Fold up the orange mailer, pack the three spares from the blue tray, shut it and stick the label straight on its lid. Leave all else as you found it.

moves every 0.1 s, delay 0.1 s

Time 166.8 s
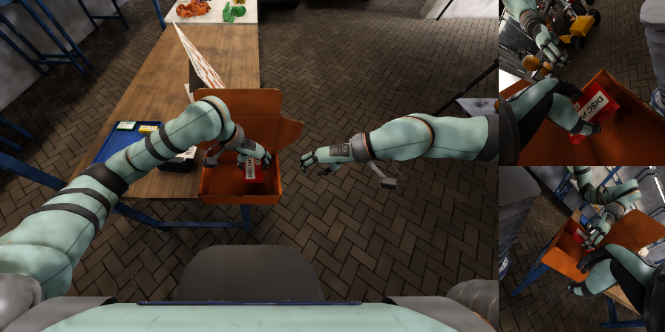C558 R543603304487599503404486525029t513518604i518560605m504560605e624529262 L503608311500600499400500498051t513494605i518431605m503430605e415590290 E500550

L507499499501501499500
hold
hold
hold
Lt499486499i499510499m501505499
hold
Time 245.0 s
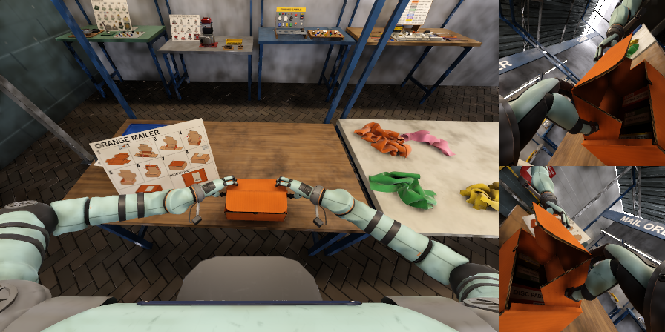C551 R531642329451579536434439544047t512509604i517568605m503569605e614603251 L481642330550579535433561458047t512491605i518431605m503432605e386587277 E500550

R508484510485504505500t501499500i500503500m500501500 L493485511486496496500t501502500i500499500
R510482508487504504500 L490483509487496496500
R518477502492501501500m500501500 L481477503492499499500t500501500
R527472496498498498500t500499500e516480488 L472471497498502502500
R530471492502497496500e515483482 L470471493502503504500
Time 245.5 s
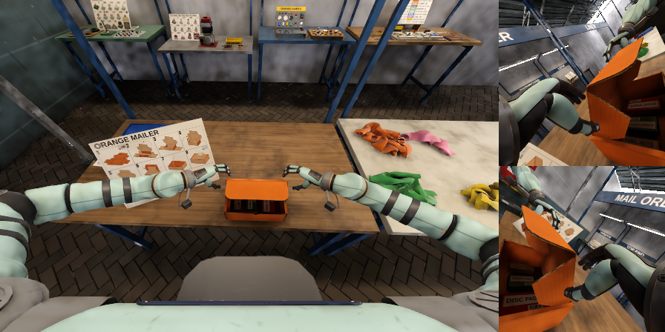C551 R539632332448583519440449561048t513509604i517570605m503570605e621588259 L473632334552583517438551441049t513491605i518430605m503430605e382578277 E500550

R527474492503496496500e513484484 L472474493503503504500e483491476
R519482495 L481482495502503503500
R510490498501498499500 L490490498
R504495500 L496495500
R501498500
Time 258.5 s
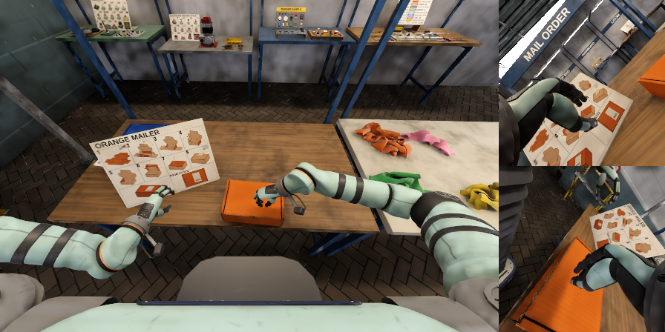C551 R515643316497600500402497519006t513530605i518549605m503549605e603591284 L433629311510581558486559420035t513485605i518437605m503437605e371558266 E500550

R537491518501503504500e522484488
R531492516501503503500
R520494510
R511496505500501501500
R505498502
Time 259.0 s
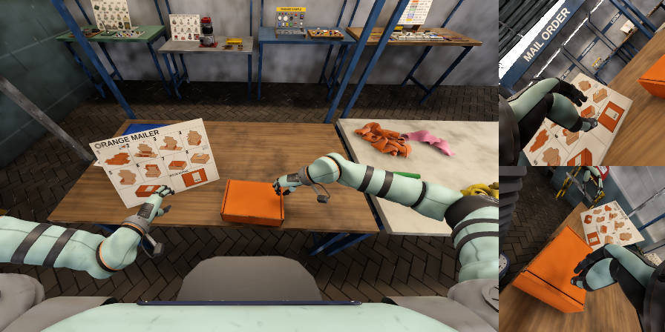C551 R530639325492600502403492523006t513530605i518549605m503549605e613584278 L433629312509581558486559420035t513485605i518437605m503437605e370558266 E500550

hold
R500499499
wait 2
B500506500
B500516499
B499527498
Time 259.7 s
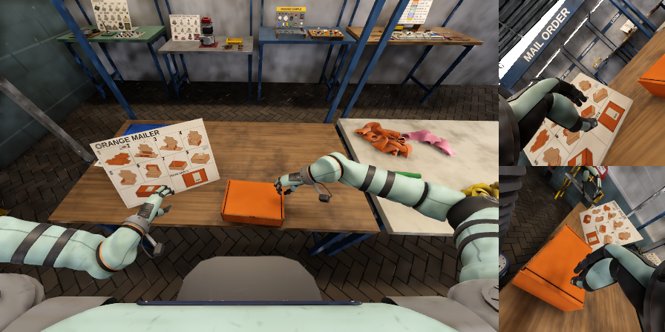C551 R530640325491600502403491523006t513530605i518549605m503549605e613583278 L433628311509581558486558420035t513485605i518437605m503437605e369558266 E500550

B499536498
B499545497
B499553496
B498559496
B498564496
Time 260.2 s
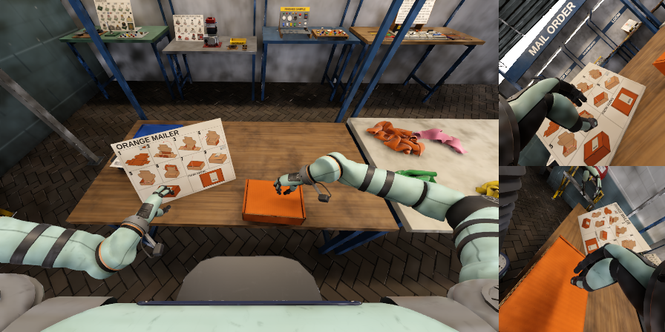C551 R530639325492600502403492523006t513530605i518549605m503549605e617583278 L433629311509581558486559420035t513485605i518437605m503437605e373557266 E500550

B498566496
B498566496
B498566496
B499564496
B499559496
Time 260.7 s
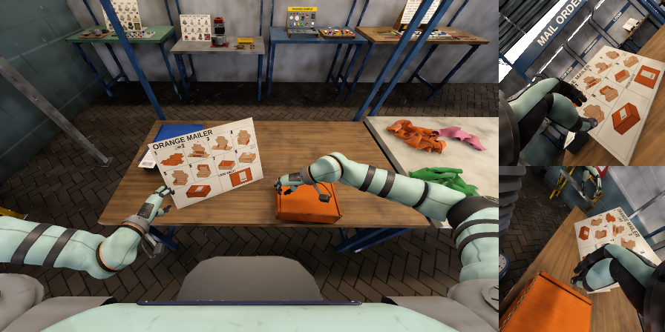C551 R531639325492600502403492523006t513530605i518549605m503549605e618583278 L433629312510581558486559420035t513485605i518437605m503437605e374558266 E500550

B499553497
B499546497
B499537497
B499526498
B499516499
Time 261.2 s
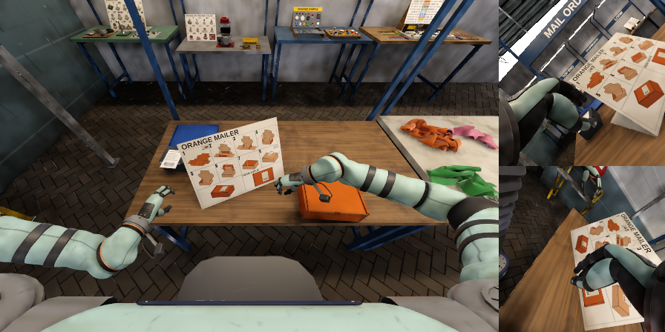C551 R532639325492600502403492523006t513530605i518549605m503549605e618583278 L434629311510581558486559420035t513485605i518437605m503437605e374558267 E500550

hold
hold
hold
hold
hold
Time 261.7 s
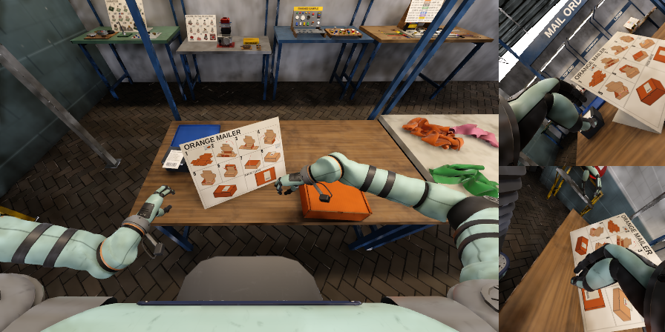C551 R531640325492600502403491523006t513530605i518549605m503549605e613583278 L433628312509581558486558420035t513485605i518437605m503437605e370558267 E500550

hold
hold
hold
hold
L483508503505498499500
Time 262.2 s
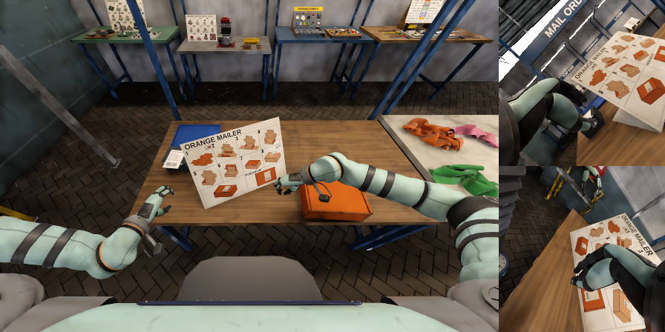C551 R531639325492600502403492523006t513530605i518549605m503549605e614583278 L433629312510581558486559420035t513485605i518437605m503437605e371558266 E500550

L463518506509496498500
L456521508511496498500
L457521511511496499500e497517486
L462521519511496499500e499524487
L470521527510497499500e501531485
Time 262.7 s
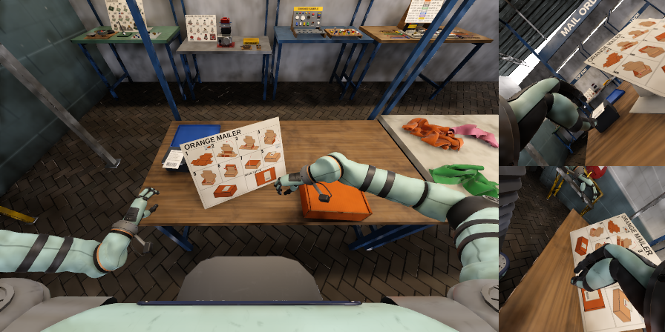C551 R531640325492600502403492523006t513530605i518549605m503549605e614583278 L414639317508570571493572431035t513485605i518437605m503437605e369563261 E500550

L480519536507498500500e504534488
L489516542506498500500e509535496
L496513546505498500500e513533504
L500511547503499500500e516532508
L502509544503499500500e518532507
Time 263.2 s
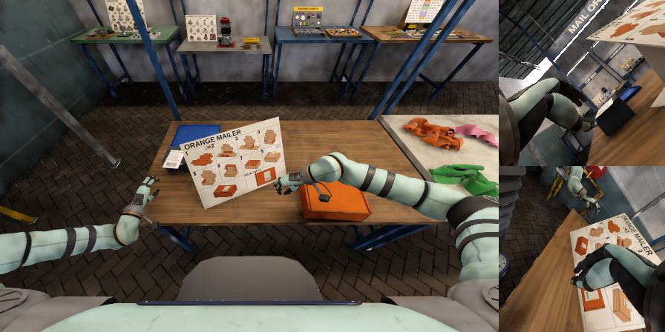C551 R531639325492600502403492523006t513530605i518549605m503549605e614583278 L406648340507560580495580440035t513485605i518437605m503437605e372580257 E500550

L502508538503499500500e519532503
L502505525e515525500
L502502513e509515498
L502499505e505507499
hold
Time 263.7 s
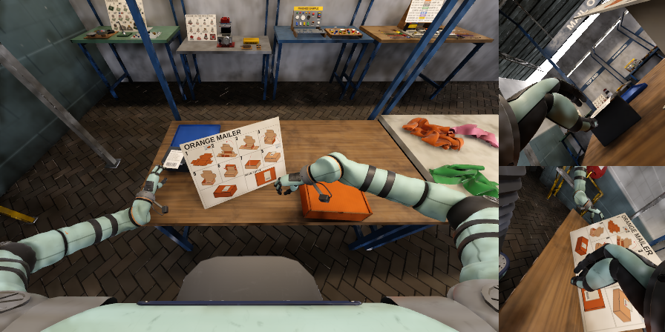C551 R531639325492600502403492523006t513530605i518549605m503549605e614583278 L406652354506558581495582443035t513485605i518437605m503437605e380594258 E500550

hold
hold
L502504515497493500500
L503509530495487500500
L503509532495489500500
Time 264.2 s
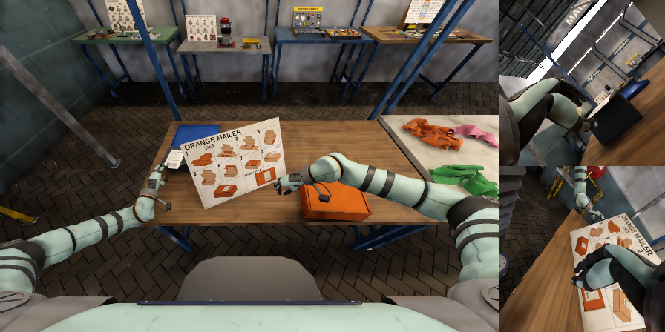C551 R531640325492600502403492523006t513530605i518549605m503549605e614583278 L406654360501560580500580440035t513485605i518437605m503437605e383596260 E500550

L503507527497494500500
L502503516
hold
L500498499500499500500
Lt500497500i500502500m500503500
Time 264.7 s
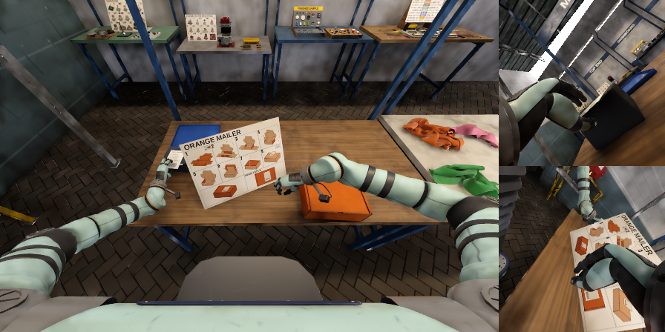C551 R531640325492600502403492523006t513530605i518549605m503549605e614583277 L407657369495563578505578438035t513485605i518437605m503437605e390601267 E500550

L500498499t500495500i500505500m500505500
Lt500495500m500505500
Lt500495500i500505500m500505500
Lt500495500i500505500m500505500
Lt500495500i500505500m500505500
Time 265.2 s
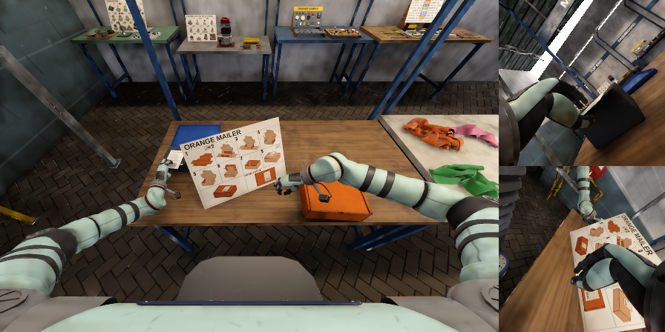C551 R531640325492600502403492523006t513530605i518549605m503549605e614583278 L407657369494563578505578438023t513479605i518443605m503443605e391601267 E500550

Lt500495500i500505500m500505500
Lt500495500i500505500m500505500
Lt500495500i500505500m500505500
Lt500495500i500505500m500505500
Lt500495500i500505500m500505500
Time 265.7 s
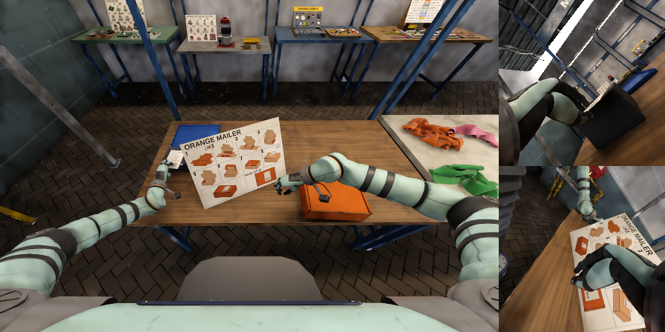C551 R531640325492600502403492523006t513530605i518549605m503549605e614583278 L407657369494563578505578438008t513472605i518451605m503451605e391601267 E500550

Lt500495500i500505500m500505500
Lt500494500i500506500
Lt500496499i500502499m500502499
Lt501490497i500505498m500504498
hold
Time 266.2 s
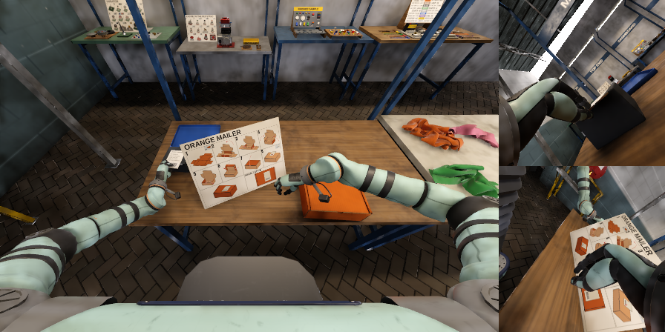C551 R531640325492600502403492523006t513530605i518549605m503549605e614583278 L407657369494563578505578438003t513469606i518455606m503453606e390601268 E500550

Lt501491497i499505498
L500497500t501491497i499505498m501504498
L500494499t501490496i499506497m501505497
L500490498i500507497
L500487497t501491497i499509497m500506498
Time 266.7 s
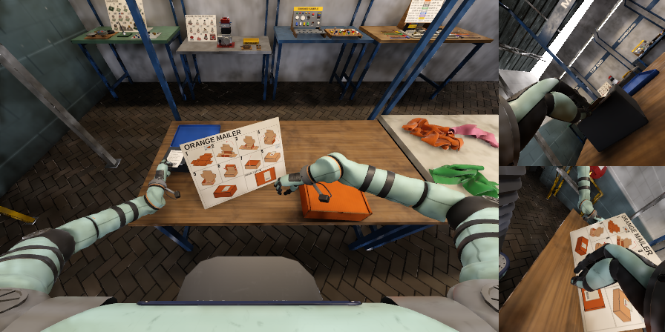C551 R531640325492600502403492523006t513530605i518549605m503549605e614583278 L407656369494563578505578438000t513465604i517455605m504454605e390601267 E500550

L500483495t501490497i499509497m500506498
L499480493500500500500t501489496
L500478492t501488495i500509496e486487495
L500476493t501486494i500510495e486485495
L500472492t501485494i499511495m500505497e485483492
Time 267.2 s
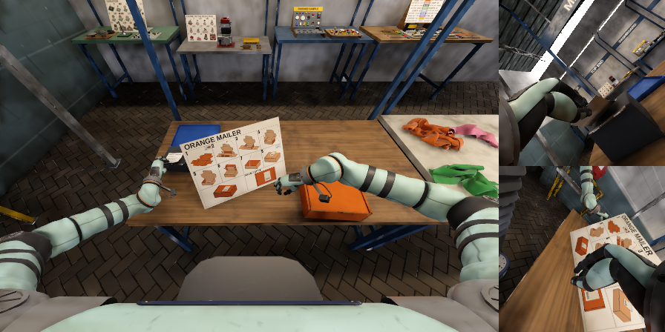C551 R531639325492600502403492523006t513530605i518549605m503549605e614583278 L407646366494563577505578437000t513465604i518457605m504456605e384595264 E500550

L499468487e483481489
L496473474t502483493i499511495m500506497e481481480
L494480461501500500500i500513494e480482472
L493482455502500500500e482481470
L494484454502500500500t502482492m501507497e484480471
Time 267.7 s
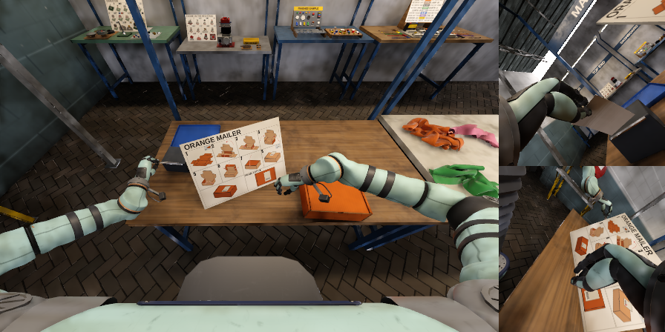C551 R531640325492600502403492523006t513530605i518549605m503549605e614583278 L405633353494563578505578437000t513465604i519457605m503456605e374585254 E500550

L497484455502500500500e487480472
L502485456502500500500e490482474
L510485457502500500500e493485478
L518487458502500500500e496491481
L526489462502500500500e499500484
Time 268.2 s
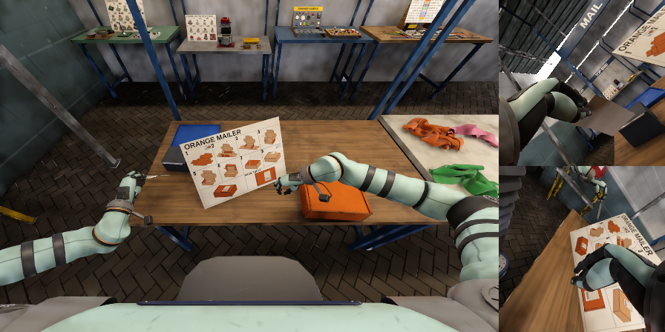C551 R531639325492600502403492523006t513530605i518549605m503549605e614583278 L406625329493561579505579439000t513465604i518457605m503457605e367574240 E500550

L532490466e502509487
L535491468501499500500e505517489
L536491470e508522490
L535492473502500500500e509524490
L531493477e510523492
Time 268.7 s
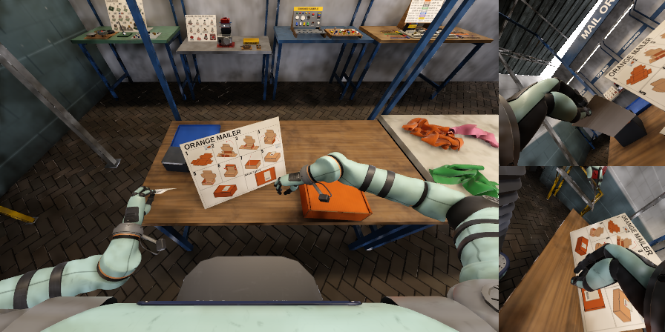C551 R531640325492600502403492523006t513530605i518549605m503549605e614583278 L424620311492560580506580441000t513465604i518457605m503457605e368579233 E500550

L521495484501500500500
L511497491
L505498496
hold
hold
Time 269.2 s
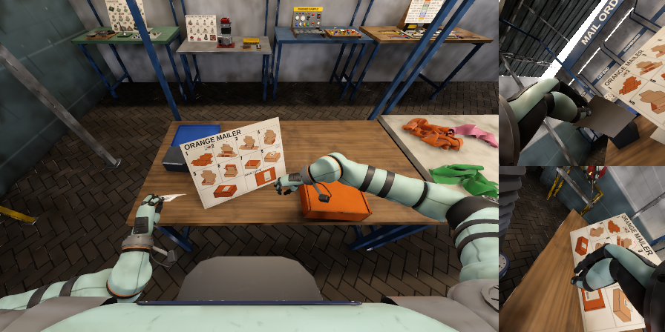C551 R531640325492600502403492523006t513530605i518549605m503549605e614583278 L432619306492559581506581442000t513465604i518457605m503457605e371587230 E500550

L500499499
hold
B500495500
B499485499
B498474498
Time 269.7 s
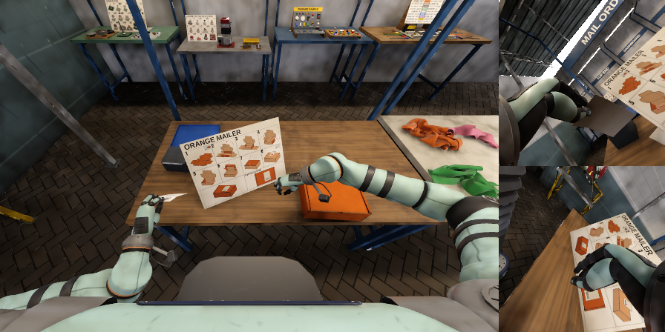C551 R532640325492600502403492523006t513530605i518549605m503549605e615583278 L432619306493559581506581442000t513465604i518457605m503457605e372587230 E500550

B497464497
B496455496
B496447496
B496441495
B495437495
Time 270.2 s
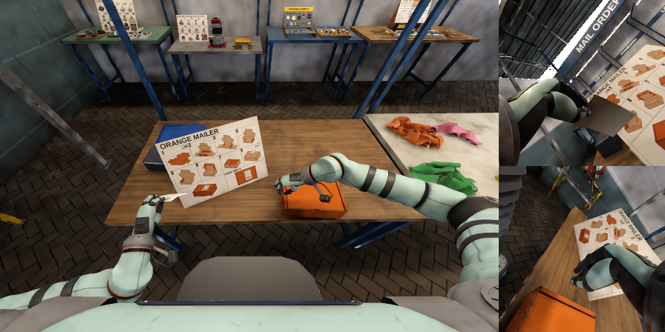C551 R532640325492600502403492523006t513530605i518549605m503549605e611583278 L432619306492559581506581442000t513465604i518457605m503457605e369587230 E500550

B495434495
B495434495
B495435495
B495438495
B496443495
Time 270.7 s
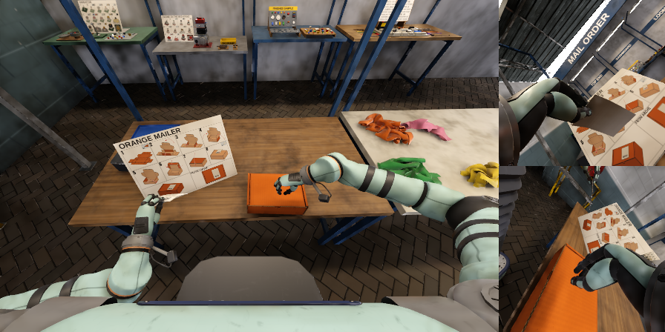C551 R531640325492600502403492523006t513530605i518549605m503549605e614583278 L432619306492559581505581442000t513465604i518457605m503457605e371587230 E500550

B496449496
B497457496
B497466497
B498477498
Lt502483493m501507496 B499488499
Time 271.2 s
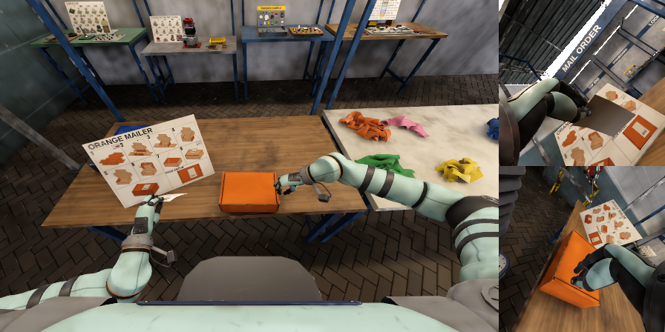C551 R530640325491600502403491523006t513530605i518549605m503549605e611583278 L431618306492559581505581442000t513465604i518457605m503457605e368587230 E500550

hold
hold
hold
hold
hold
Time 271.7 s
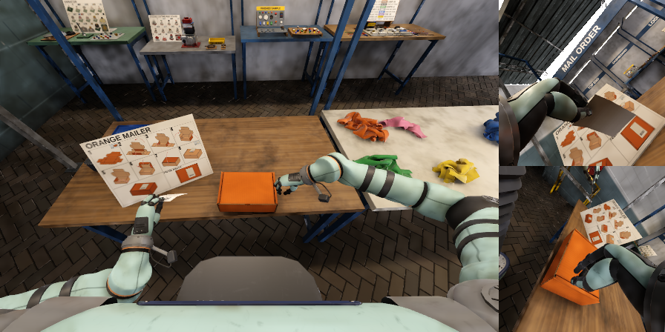C551 R531640325492600502403492523006t513530605i518549605m503549605e615583278 L432619306492559581506581442000t513465604i518457605m505457605e372587230 E500550

hold
hold
hold
hold
L518501507502500501500
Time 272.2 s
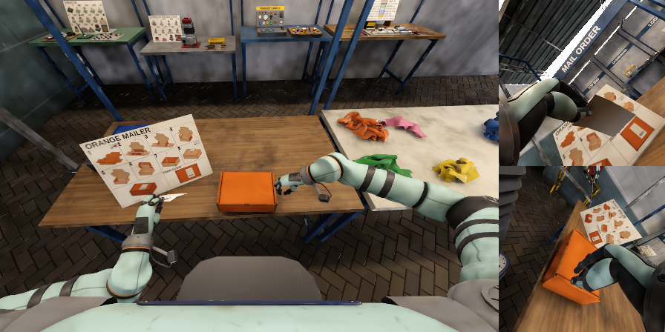C551 R531640325492600502403492523006t513530605i518549605m503549605e614583278 L432619306492559581505581442000t513465604i518457605m505457605e371587230 E500550

L538504515503500502500
L546505518503499503500e534548523
L546505518503499503500e536542525
L545504518503500502500e538536524
L544505517504501502500e539531524
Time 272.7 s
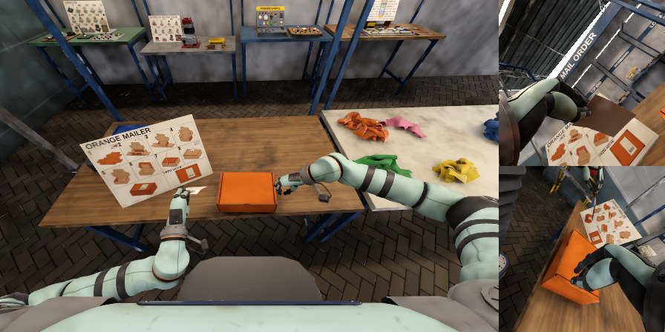C551 R531640325492600502403492523006t513530605i518549605m503549605e614583278 L452622314489554584503584446000t513465604i518457605m505457605e385607238 E500550

L544505517504500502500e540526524
L544505517503500502500e542522524
L544504517503500502500e542518523
L544505517503500502500e543514521
L544505518503500501500e544510520
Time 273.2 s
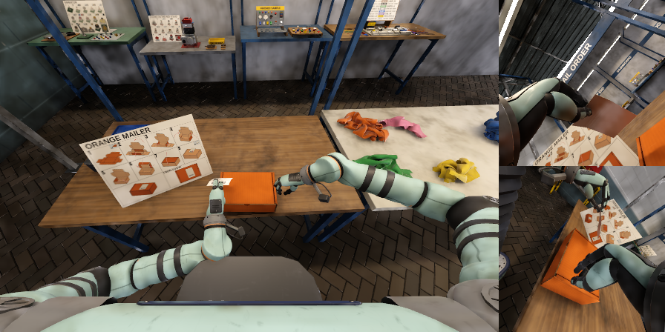C551 R531640325492600502403492523006t513530605i518549605m503549605e614583278 L476625325485547587500588453000t513465604i518457605m505457605e408621251 E500550

L544505518503500501500e544507520
L543507517503500502500e544504519
L541510515503500501500
L532520508503501501500
L521531501
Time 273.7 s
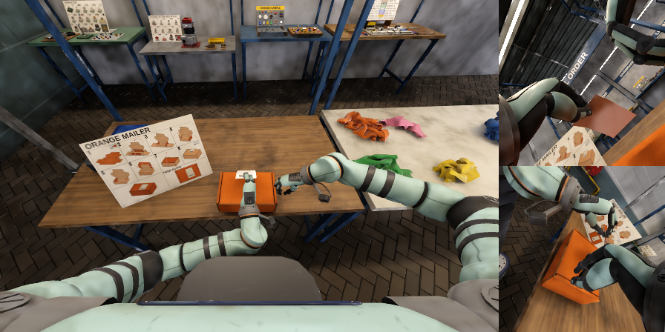C551 R531640325492600502403492523006t513530605i518549605m503549605e614583278 L499630334483540590498591459000t513465604i518457605m505457605e433624261 E500550

L509530494
L501525490
L499521489
L499519489
L499516491
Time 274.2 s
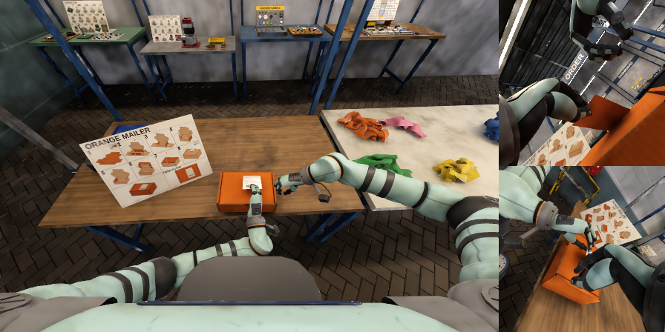C551 R531640325492600502403492523006t513530605i518549605m503549605e614583278 L503645331484539590497591460000t513465604i518457605m505457605e442626257 E500550

L499513493
L499510495
L499507496
L499503497
hold
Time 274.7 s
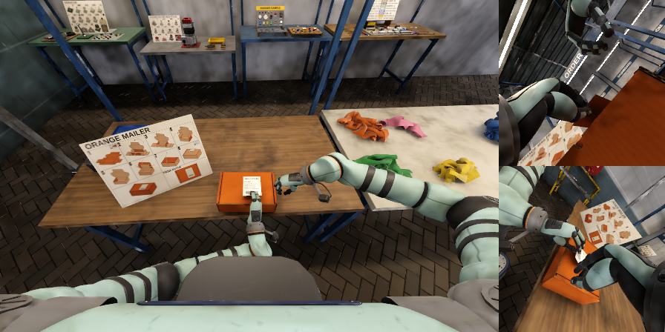C551 R531640325492600502403492523006t513530605i518549605m503549605e613583278 L503651328484540590497591459000t514465604i518457605m505457605e444626254 E500550

L499499499
hold
R497499501
R483502513500502499500
R468505525500504497500
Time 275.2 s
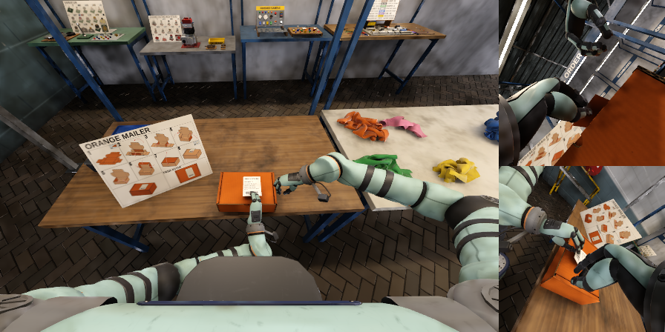C551 R529640326492600502403492524006t513530605i518549605m503549605e613584278 L503651328484540590497591459000t514465604i518457605m505457605e445626254 E500550

R461507531499505496500
R460506532499505497500
R461506531500505497500
R463508530501505496500
R468516525501504497500
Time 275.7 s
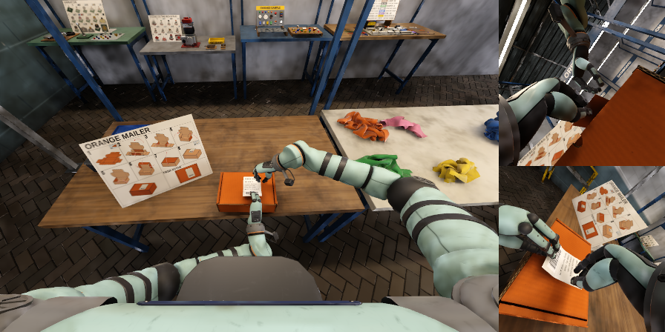C551 R510645343498600500405498532006t513530605i518549605m503549605e593589293 L503651328484540590497591459000t514465604i518457605m505457605e445626254 E500550

R476524518501503498500
R487522510
R496515503
R500507499
hold
